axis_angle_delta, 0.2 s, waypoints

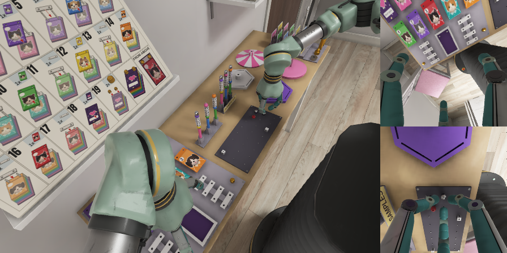R 451 -290 44, 0 0 -100, -86 51 0, 21, tips 0 -19 147, 16 9 147, -16 9 147. L 420 269 257, 0 0 -100, 0 -100 0, 142, tips 0 82 147, 71 -41 147, -71 -41 147. Camera 282 303 699, 45 -42 -79, -79 -59 -14

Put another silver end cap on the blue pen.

right position: 0.0 0.1 -0.3; gripper: 2.2; index: 0.0 0.0 0.0; middle: 0.0 0.0 0.0
left position: 0.0 0.1 0.0; rotation: -0.16 -0.28 -0.95 0.1
